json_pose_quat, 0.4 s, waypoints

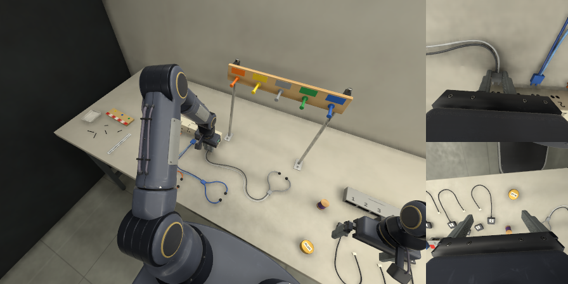R 308 -280 186, 0 0 -100, 0 100 0, 110. L 513 306 18, 9 0 -100, 1 100 0, 23. Base. Camera 39 35 769, 54 29 -79, 46 -89 0
{"right": {"position": [0.308, -0.280, 0.186], "rotation": [0.001, 0.000, -1.000, 0.000], "gripper": 0.110}, "left": {"position": [0.513, 0.306, 0.018], "rotation": [0.044, 0.005, 0.999, -0.001], "gripper": 0.023}, "base": [0.000, 0.000, 0.000]}

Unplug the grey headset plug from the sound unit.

{"right": {"rotation": [0.000, 0.000, -1.000, 0.000]}, "left": {"gripper": 0.037}}
